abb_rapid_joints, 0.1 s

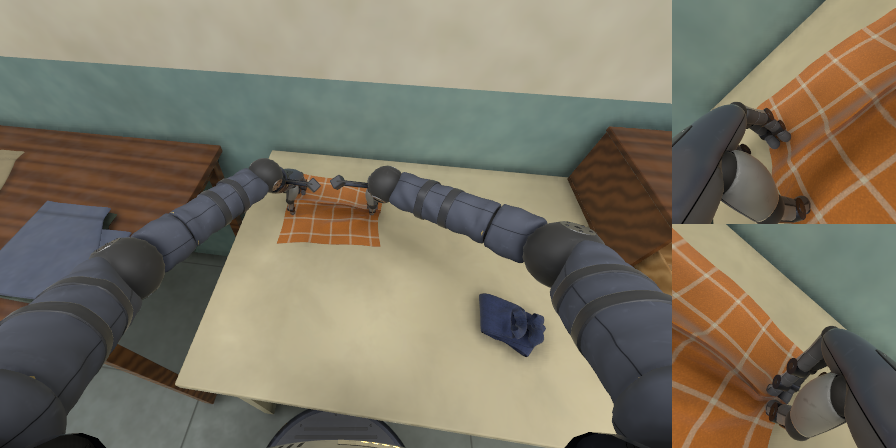R joints 59 20 -81 68 28 -60 69, 665 -101 12, 2 0 -100, 99 -13 2, 0, tips 15 29 124, 23 44 123, 6 44 124, -10 42 57, -22 41 53. L joints 54 16 -64 54 38 -45 28, 701 112 -5, 1 0 -100, -97 23 -1, 61, tips 15 -9 124, 24 -85 125, 7 -85 125, -10 -40 66, -22 -39 59. Torso joints 755. Base. Head 0 53. Camera 125 0 639, 61 0 -79, 0 -100 0
T_ROB_R: MoveAbsJ [59.4,19.7,-80.6,68.3,27.7,-60.3,69.4], vmax, fine, tool0;
T_ROB_R: g_MoveTo 0.0;
T_ROB_R: Set_thumb [15.2,29.1,123.6];
T_ROB_R: Set_index [22.5,43.7,123.4];
T_ROB_R: Set_middle [6.3,44.0,124.4];
T_ROB_R: Set_ring [-9.9,42.4,57.3];
T_ROB_R: Set_little [-21.6,41.1,52.6];
T_ROB_L: MoveAbsJ [54.0,16.3,-64.4,53.7,37.7,-45.1,27.7], vmax, fine, tool0;
T_ROB_L: g_MoveTo 61.1;
T_ROB_L: Set_thumb [15.0,-8.8,124.3];
T_ROB_L: Set_index [23.8,-84.6,125.2];
T_ROB_L: Set_middle [6.5,-85.1,124.9];
T_ROB_L: Set_ring [-10.1,-40.5,65.8];
T_ROB_L: Set_little [-21.6,-39.0,59.4];
Set_torso [755.1];
Set_base [0.0,0.0,0.0];
Set_head [-0.1,52.6];

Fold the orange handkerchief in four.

T_ROB_R: MoveAbsJ [59.5,19.6,-80.6,68.2,27.7,-60.2,69.4], vmax, fine, tool0;
T_ROB_R: Set_thumb [15.3,33.2,122.9];
T_ROB_R: Set_index [22.3,43.1,123.5];
T_ROB_R: Set_middle [6.1,42.7,123.7];
T_ROB_R: Set_ring [-10.2,42.0,57.4];
T_ROB_R: Set_little [-21.0,40.7,52.8];
T_ROB_L: MoveAbsJ [53.9,16.2,-64.5,53.3,37.7,-44.8,27.6], vmax, fine, tool0;
T_ROB_L: g_MoveTo 59.4;
T_ROB_L: Set_thumb [15.1,-11.8,124.3];
T_ROB_L: Set_index [23.8,-82.2,125.2];
T_ROB_L: Set_middle [6.5,-82.7,124.9];
T_ROB_L: Set_ring [-10.2,-40.6,65.7];
T_ROB_L: Set_little [-21.3,-39.1,59.4];
